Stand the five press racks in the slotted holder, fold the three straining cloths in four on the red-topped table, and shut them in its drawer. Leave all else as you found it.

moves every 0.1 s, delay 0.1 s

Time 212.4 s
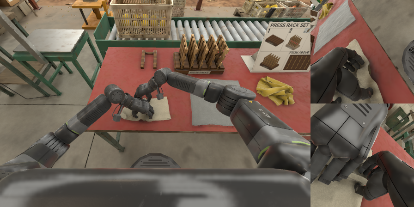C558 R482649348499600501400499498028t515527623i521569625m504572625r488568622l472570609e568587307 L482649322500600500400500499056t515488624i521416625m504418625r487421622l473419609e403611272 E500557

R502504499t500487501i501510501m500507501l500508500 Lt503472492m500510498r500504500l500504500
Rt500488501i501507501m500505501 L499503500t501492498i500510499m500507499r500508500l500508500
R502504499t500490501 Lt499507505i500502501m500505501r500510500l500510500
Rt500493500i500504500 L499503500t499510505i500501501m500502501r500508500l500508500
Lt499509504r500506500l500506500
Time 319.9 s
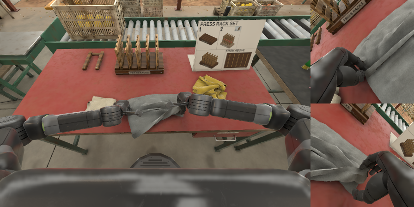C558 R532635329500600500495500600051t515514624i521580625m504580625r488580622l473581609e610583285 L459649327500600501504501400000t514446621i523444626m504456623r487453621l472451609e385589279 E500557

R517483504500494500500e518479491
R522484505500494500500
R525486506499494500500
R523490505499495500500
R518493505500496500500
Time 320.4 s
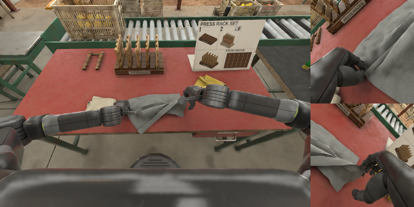C558 R541626331500600500485501599051t515514624i521580625m504580625r488580622l473581609e619574279 L459649327500600501504501400000t514446621i523444626m504456623r487453621l472451609e384589279 E500557

R509496502
R503498501
hold
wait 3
R499500501
hold
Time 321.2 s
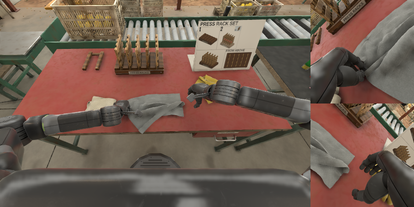C558 R546624332500600500482500598051t515514624i521580625m504580625r488580622l473581609e623570275 L459649327500600501504501400000t514446621i523444626m504456623r487453621l472451609e384589279 E500557

hold
hold
L500500500500500500500
hold
hold
hold
L500499500
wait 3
Lt507470479i496525488m502508495r500499500
Lt505486490i497514493m500498499r499491501l498493501
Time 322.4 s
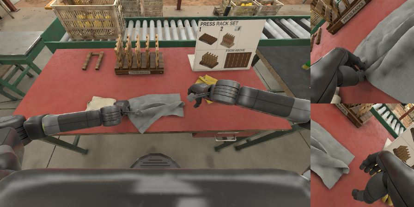C558 R546625332500600500482501598051t515514624i521580625m504580625r488580622l473581609e622570275 L460649327500600501504501400000t514446621i523444626m504456623r487453621l472451609e385589279 E500557

Lt502517503i499494499m499480503r499479502l498481501
Lt502531504i499482499m500469502r500477501l500474500
Lt502542505i498480499r500478500l501481499
Lt501541504i497483499m501482501r501488498l501491499
Lt500516500i499493500m501493500l501494499
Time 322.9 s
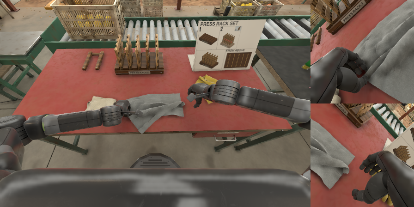C558 R546625332500600500482501598051t515514624i521580625m504580625r488580622l473581609e622570275 L460649327500600501504501400024t515469624i522429625m503430625r487429623l471427610e385589279 E500557

Lt500502500i500499501
Lt500496500r500499500
Li500502500
hold
hold
R496500504t500503500i500497500m500497500r500497500l500496500 L499496499t499497500i500503500m500503500r500503500l500504500
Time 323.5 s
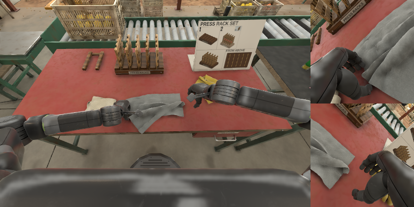C558 R546625332500600499482501598051t515514624i521580625m504580625r488580622l473581609e622570275 L460649327500600501504501400044t516483624i521424625m504424625r487423621l473421609e385589279 E500557

R493501509500501500500t500505500i500495500m500495500r500495500l500495500 L498492498499500500500t499496500i500505500m500505500r500505500l500505500
R489503514500502500500r500495500l500495500 L498484499t500496500m500505500l500505500
R486504518500503500500t500504500i500496500m500495500r500495500l500495500 L499478500t500496500i500503500r500504500l500503500
R485506520501503500500t500504500i500496500m500496500r500495500l500496500 L499476500t501494500i500503500r500504500l500504500
R486506521501504500500i500496500m500496500 L499477500t502479495i500511498m500506498r500506500l500505500
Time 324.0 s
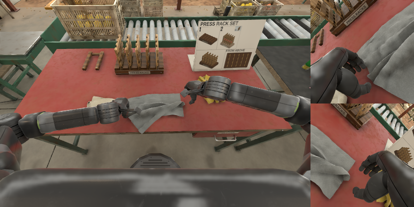C558 R541626339500600499485501599040t515519624i521574625m504574625r488574622l473575609e618573281 L459642326500600500504500400034t515478624i521429625m504429625r487429621l473427609e384587280 E500557

R488508520500504500500t500503500 L497478500500501500500t500501500i501500500m500501500r500499500l500499500
R488508520500503501500t500507499i500497500m500498500 L495480501500502500500t499504501i500498500r500498500l500498500
R489510519501503500500t500501500i500499500m500499500 L491481504500503500500i500494501
R490511519501503500500t500505499i500497500m500498500 L487483506499503500500
R490513519500503500500t500498500i500501500m500500501 L483484509499503500500
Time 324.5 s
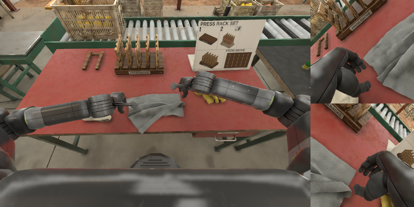C558 R535631349500600500491500600030t515525624i521570625m504570625r488571622l473573609e610578288 L456632327500600500501500400031t515476624i521430625m504430625r487429621l473427609e381582280 E500557

R491513518500503500500i500501500m500501500e485505512 L481486510500503500500t500501500e485479491
R494511515t500497501m500501500 L482489509500503500500
R496508511501502500500t500499501 L486492507
R498504505 L493495503
hold
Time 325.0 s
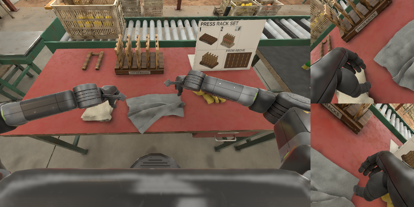C558 R532637357500600500495500600032t515523624i521570625m504570625r488571622l473573609e603581293 L448626332500600499496499400032t515477624i521430625m504430625r487429621l473427609e375573276 E500557

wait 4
R501499499
L500500499
R501498499
hold
hold
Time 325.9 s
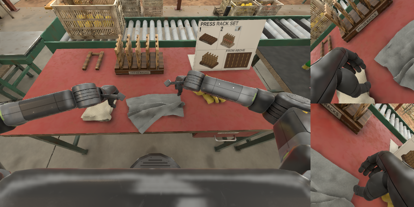C558 R532637357500600500495500600032t515523625i521570625m504570625r488571622l473573609e602581294 L448626332500600499496499400032t515477624i521430625m504430625r487429621l473427609e374573275 E500557

L501499499
L501499500
R501501499 L505501505500498500500
R501503498 L509503511500495500500
R501506498 L514506517501492500500
R501507499 L516509521501489500500
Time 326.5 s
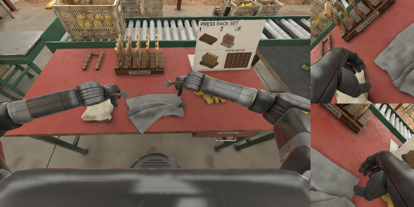C558 R532638357500600500495500600032t515523625i521570625m504570625r488571622l473573609e603582293 L450627335500600499501499400032t515477624i521430625m504430625r487429621l473427609e376575278 E500557

R501508499 L516513521500488500500
R501508499 L515515519500488500500
R501508499 L512517515501488500500
R500508499 L510519512501488500500
R500508499 L508522509501490500500
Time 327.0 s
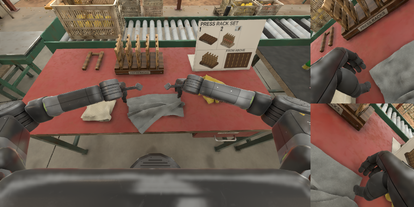C558 R532643357500600500495500600032t515523625i521570625m504570625r488571622l473573609e602584292 L457635345500600500522500402032t515477624i521430625m504430625r487429621l473427609e388583288 E500557

R500507499 L507523507501493500500e516512507
R500505499 L505521505500495500500
R500504499 L503516503500497500500
L501508500
hold
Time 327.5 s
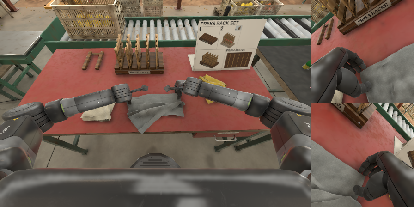C558 R532646357500600500495500600032t515523625i521570625m504570625r488571622l473573609e601585292 L460645348500600500532500405032t515477624i521430625m504430625r487429621l473427609e396589291 E500557

R500499499 L500499499
hold
hold
R500500499 L501500499
R500501499 L501501499
R500502499 L500502499
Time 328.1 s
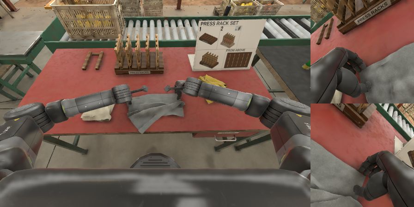C558 R532646357500600500495500600032t515523625i521570625m504570625r488571622l473573609e601585292 L460646348500600500532500405032t515477624i521430625m504430625r487429621l473427609e396590290 E500557

R500503499 L500502499
R500503499 L500503499
R500503499 L500503499
R500502499 L500503499
R500502499 L500502499
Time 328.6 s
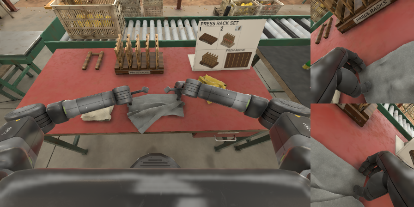C558 R532648357500600500495500600032t515523625i521570625m504570625r488571622l473573609e601586291 L460648348500600500532500405032t515477624i521430625m504430625r487429621l473427609e396591290 E500557

R500502500 L500502499
R500503500 L500503499
R500504499 L500503499
L500504499m500499500
R500503499
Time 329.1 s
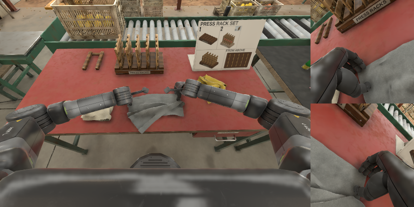C558 R532649357500600500495500600032t515523624i521570625m504570625r488571622l473573609e601587292 L460649349500600501532501405032t514477624i521430625m504430625r487429621l473427609e397591291 E500557

L499503499
Rt500505500i500496500m500495500r500495500l500495500 Lt501495500i500504500m500504500r500505500l500505500
hold
Ri500496500r500495500l500495500 Lr500505500l500505500
Rt501505500i500496500m500495500r500495500l500495500 Lt500496500i500504500m500504500r500505500l500505500
Rt501505500i500496500r500495500l500495500 Lt500496500i500504500m500504500r500505500l500505500
Ri500496500m500495500r500495500l500495500 Lt500496500m500504500r500505500l500505500
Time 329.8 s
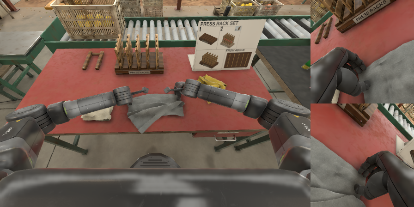C558 R532649357500600500495500600023t514527624i521566625m504565625r488565622l472567609e601587292 L460649348500600501532500405023t515473624i521434625m504434625r487435621l473433609e396591290 E500557

Rt500505500i500496500m500495500r500495500l500495500 Lt500496500i500504500m500504500r500505500l500505500
Rt500505500i500496500m500495500r500495500l500495500 Lt500496500i500504500m500504500r500505500l500505500
R501502500t500505500i500496500m500495500r500495500l500495500 Lt500496500m500504500r500505500l500505500
Rt500506500i500496500m500495500r500495500l500495500 Lt500496500i500504500m500504500r500505500l500505500
R501503500t500506500i500496500m500495500r500495500l500495500 Lt500496500i500504500m500504500r500505500l500505500
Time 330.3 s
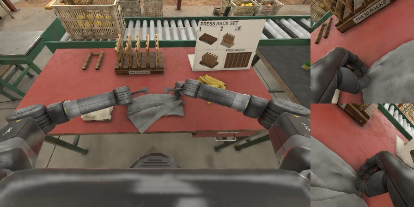C558 R532649357500600500495500600010t515533625i521560625m504557625r488557622l472559609e601587292 L460649348501600501532500405012t515467624i521440625m504441625r487443622l473441609e396591290 E500557

Rt500506500i500496500m500495500r500495500l500495500 Lt500496500m500504500r500505500l500505500
Rt500506500i500496500m500495500r500495500l500495500 Lt501495500i500504500m500504500r500505500l500505500
Rt500506500i500495500m500495500r500494500l500495500 Lt501495500i500504500m500504500r500505500l500505500
Rt500502499i500495500m500494499 Lt501495500m500504500r500504500
Ri500494499m500497499 Lt500494500i500504500m500505500
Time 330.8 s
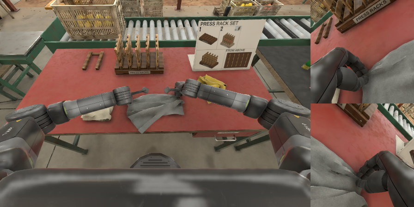C558 R532648357500600500495500600000t515538626i521555626m504552626r487549622l472551609e601587292 L460649348501600501532500405002t515462625i521445625m504447625r487451622l473449609e396591290 E500557

Ri500493499m500498499l501499500 Lt500498499i500505500m500505500
R500503499t501514496i499494498m500496498 Li500506499m500504499
Rt503531488i498486494m501492496 L500503499i500507498m500501499
Rt506544476i498479489m501488493 L500503498t502477493i499510496m501505497
R501503499t507548471i498477487m502486492 Lt505461483i498517492m501509495
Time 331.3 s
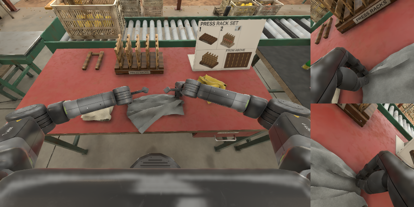C558 R532648357500600500495500600000t515538625i521550625m504550626r488547622l473549609e601587292 L460648349500600501532500405000t514464625i521449626m504450626r487453622l473451609e397591290 E500557

Ri499476486 Lt508451471i498524486m501514492
Ri498475486 Li497525486m501514492
hold
L499503499
Ri497473486
